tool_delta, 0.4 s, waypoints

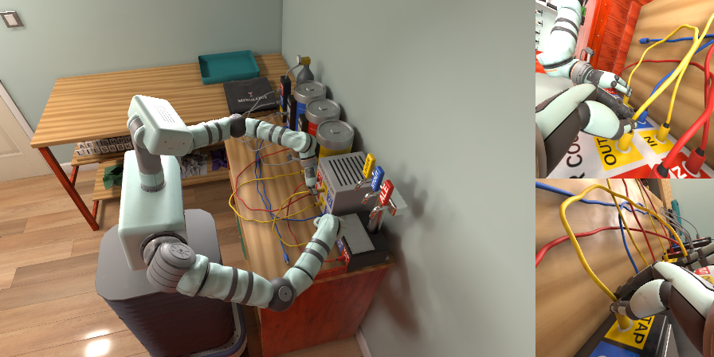R 208 1063 727, 35 93 10, -45 7 89, 1, tips 14 31 105, 21 44 106, 5 45 106. L 179 980 866, 35 93 6, 1 -6 100, 0, tips 16 -37 103, 22 -44 106, 5 -45 105. Base. Camera 1114, -1 72 69, 100 1 0

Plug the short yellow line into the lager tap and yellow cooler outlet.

R494494504500500500499t503536480i494482491m497481489 L491506502500499500500t501472483i493518491m499516491 B500500500
